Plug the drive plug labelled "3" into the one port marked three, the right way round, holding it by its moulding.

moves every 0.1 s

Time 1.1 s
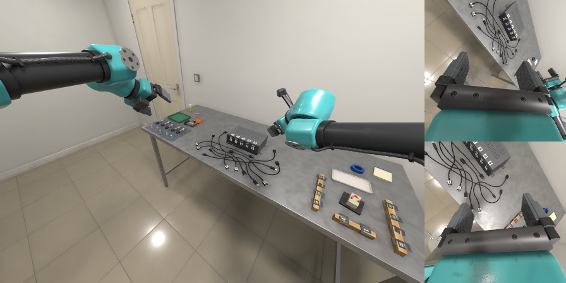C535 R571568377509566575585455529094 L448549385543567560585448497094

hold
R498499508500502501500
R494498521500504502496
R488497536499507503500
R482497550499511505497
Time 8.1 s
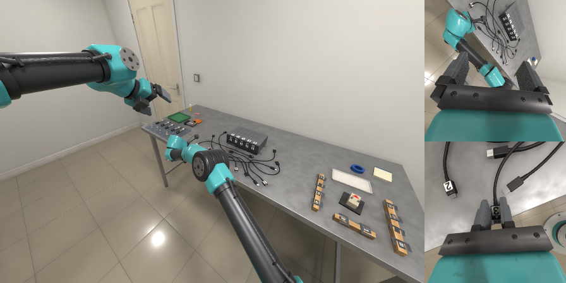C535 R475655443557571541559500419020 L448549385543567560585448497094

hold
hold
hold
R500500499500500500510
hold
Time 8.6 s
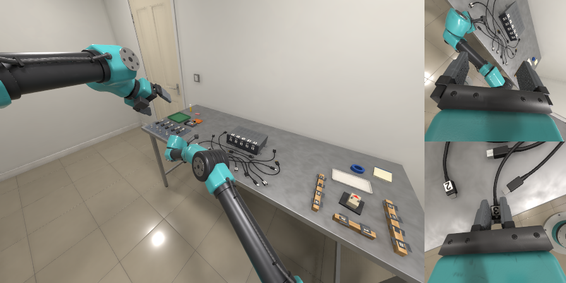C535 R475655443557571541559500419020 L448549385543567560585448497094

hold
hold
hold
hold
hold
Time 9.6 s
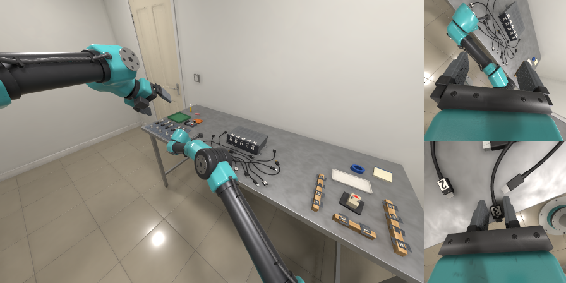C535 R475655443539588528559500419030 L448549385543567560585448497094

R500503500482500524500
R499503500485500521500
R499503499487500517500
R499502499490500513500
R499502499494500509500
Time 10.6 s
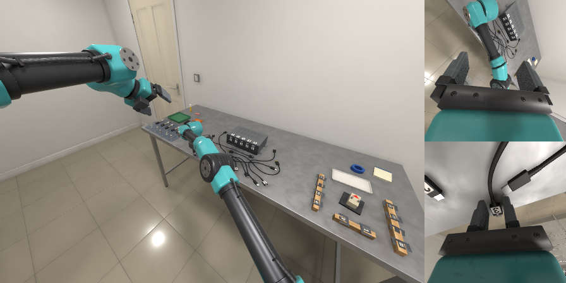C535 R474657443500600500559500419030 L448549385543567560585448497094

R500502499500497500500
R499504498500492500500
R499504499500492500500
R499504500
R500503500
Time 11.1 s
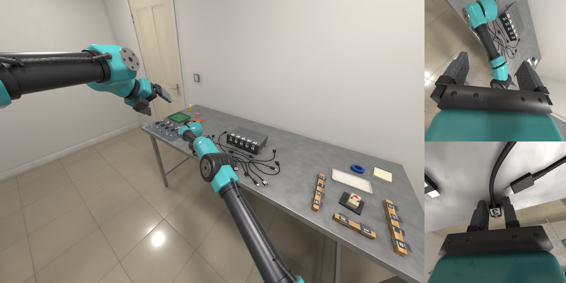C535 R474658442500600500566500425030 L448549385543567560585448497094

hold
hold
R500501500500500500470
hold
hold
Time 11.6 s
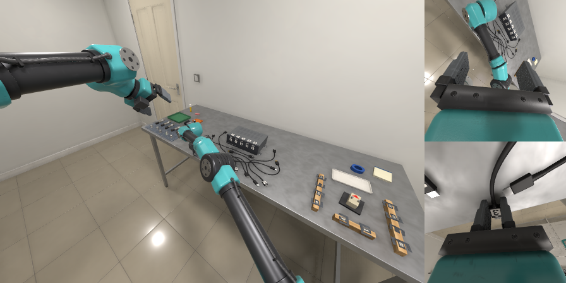C535 R474658442500600500566500425021 L448549385543567560585448497094

hold
hold
R500501500500500500500
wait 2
R502491498500502500500
R504481495500507500500
R508475494500517500500
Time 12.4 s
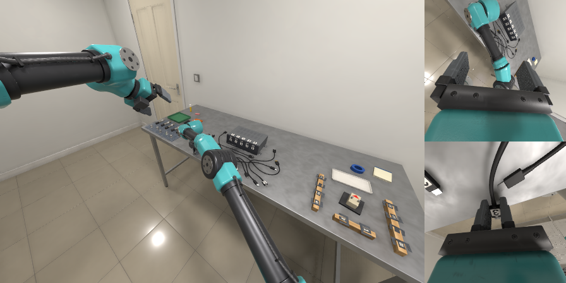C535 R475653441500600500559500420020 L448549385543567560585448497094

R512478493500527500500
R516480494500532500500
R518483495500531500500
R521486495499531500500
R523486495499532500500
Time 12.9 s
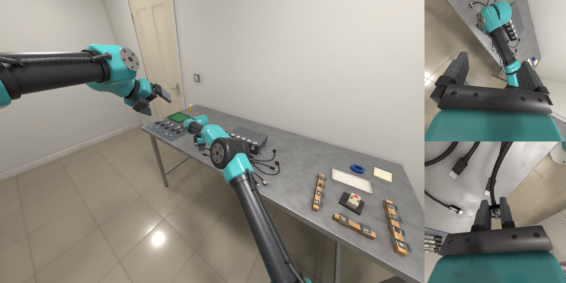C535 R485644438500600500504500400020 L448549385543567560585448497094

R525489496500532500500
R528490497500532500500
R529492498500532501500
R530493498500532500500
R532495498499531500500
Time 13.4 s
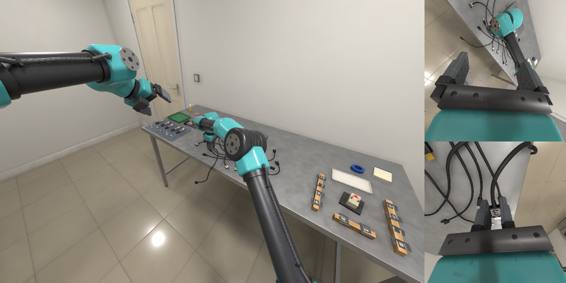C535 R501639436500600500446500416020 L448549385543567560585448497094

R532497499499531500500
R533496500500532500500
R533498501500532500500
R532500502500532500500
R532501503500532500500
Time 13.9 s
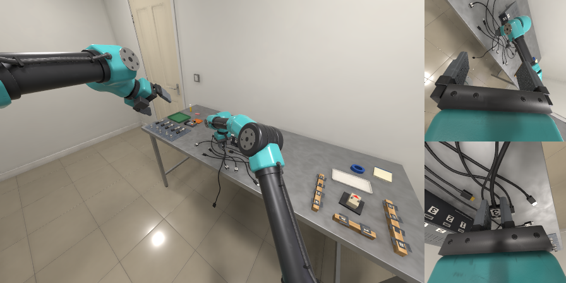C535 R519638436500600500407500463020 L448549385543567560585448497094

R531501504500531500500
R531502505500532500500
R529502505500532500500
R528503506500531500500
R526504507500531500500
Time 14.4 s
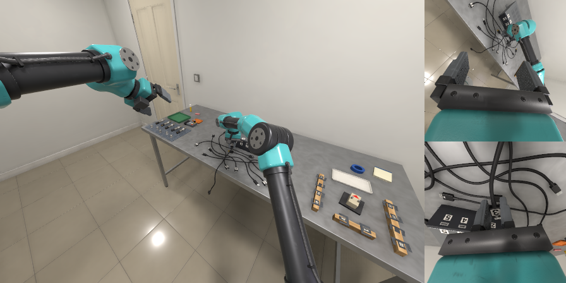C535 R535640439500600500403500523020 L448549385543567560585448497094

R524505508500532501500
R519504508500528501500
R515504508500523500500
R513504510500515500500
R513505510500508500500
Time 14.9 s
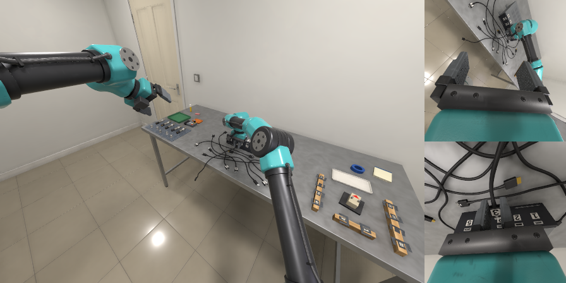C535 R545642444500600500421500561020 L448549385543567560585448497094

R508502506
hold
R500500501
hold
hold
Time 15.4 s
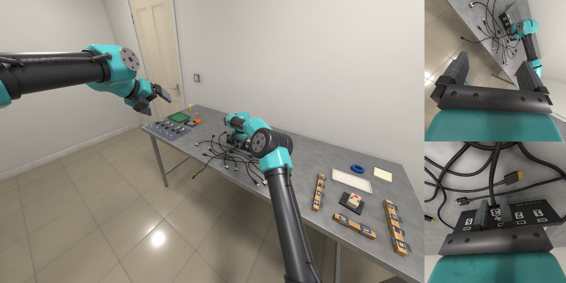C535 R546642445500600500421500562020 L448549385543567560585448497094

hold
hold
hold
hold
hold
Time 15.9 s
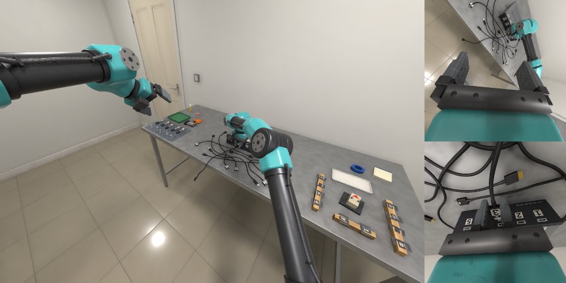C535 R546642445500600500421500562020 L448549385543567560585448497094

hold
R501500503
R503500507501500499500
R504501510
R503500511502500499500
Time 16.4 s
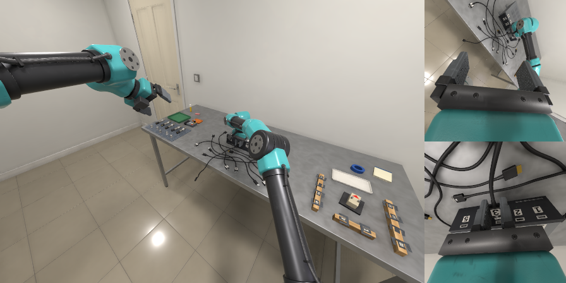C535 R547642448501600501421500562020 L448549385543567560585448497094

R503501509
R504500506
R503500503
R502500502
R502500500
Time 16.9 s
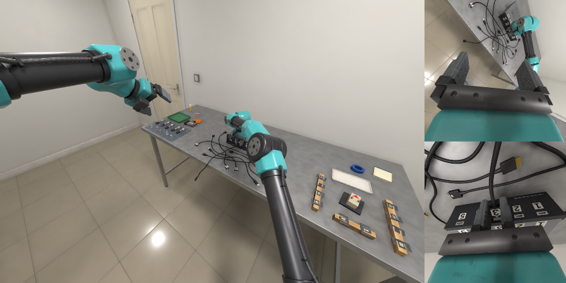C535 R548642451501600502421500562020 L448549385543567560585448497094

R503500500
R502500501
R502500503
hold
R501500502
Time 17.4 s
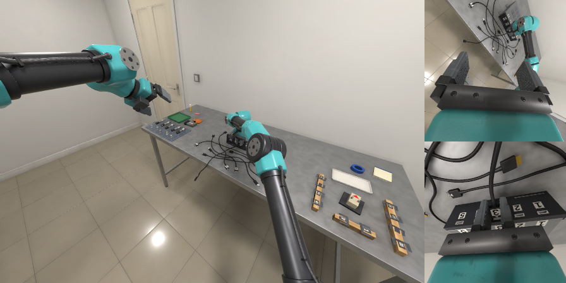C535 R549642451501600502421500562020 L448549385543567560585448497094

hold
hold
R503500503
R504500504
R504500505
R505501506
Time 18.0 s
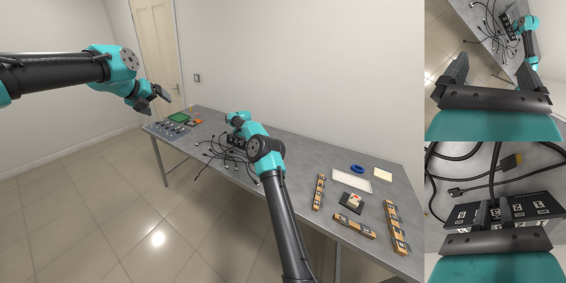C535 R549642451501600501421500562020 L448549385543567560585448497094

R505501506
R504501505
hold
hold
R502501502
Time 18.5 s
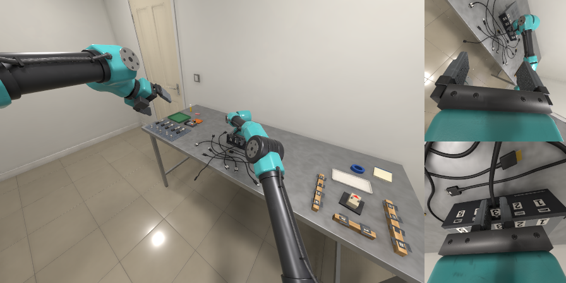C535 R550642452501600501421500562020 L448549385543567560585448497094

R501501501
R501500500
R500500499
hold
hold
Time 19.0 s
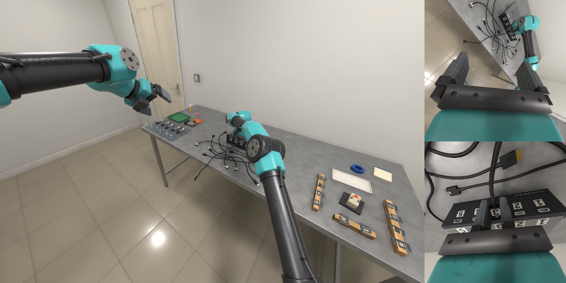C535 R550642452502600503421500561020 L448549385543567560585448497094

R500500500
R500500500499500500520
hold
hold
R500500500
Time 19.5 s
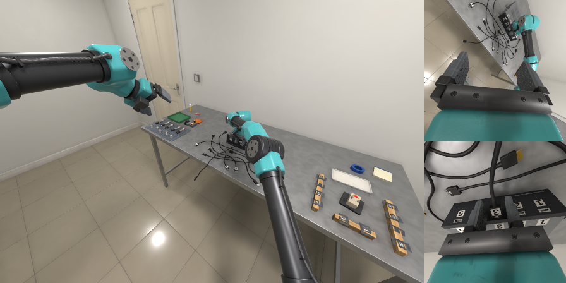C535 R550642452502600502421500561040 L448549385543567560585448497094

R500498500
R499490499
R497479497501500499500
R494468493506500495500
R492462489512500491500
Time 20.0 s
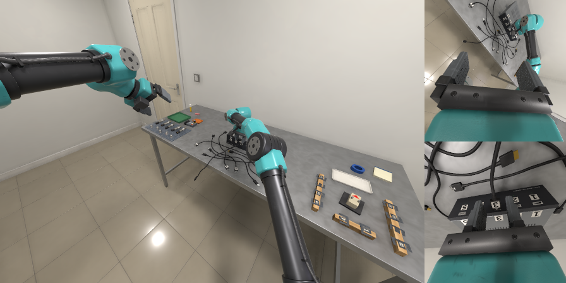C535 R549634451505600505421501562040 L448549385543567560585448497094

R489461485516500488500
R488466484518500486500
R488468484519500485500
R487467483520500485500
R488472486517500488500
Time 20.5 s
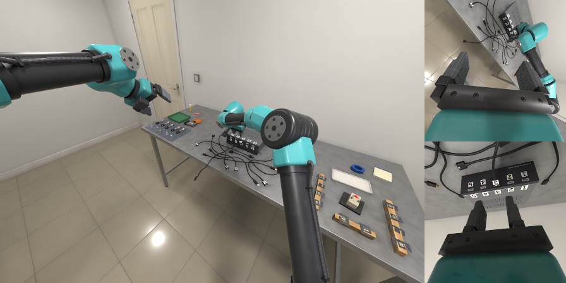C535 R542615442530587538421501562040 L448549385543567560585448497094

R491479489513500491500
R495489495507500495500
hold
R501500500500500499500
hold
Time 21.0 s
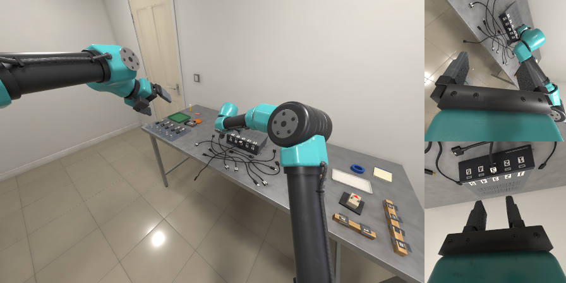C535 R540609439538579548421500562040 L448549385543567560585448497094

hold
hold
hold
hold
hold
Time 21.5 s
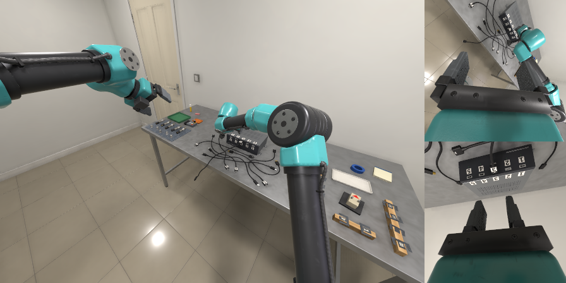C535 R540609439538579548421500562040 L448549385543567560585448497094

hold
hold
hold
hold
hold
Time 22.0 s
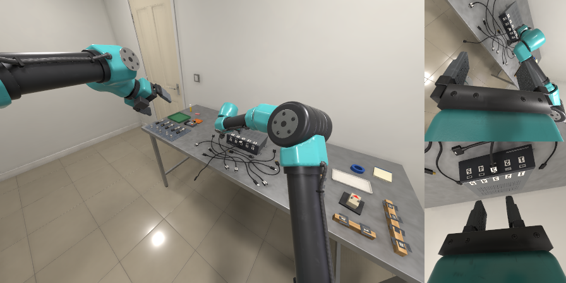C535 R540609439538579548421500562040 L448549385543567560585448497094

done
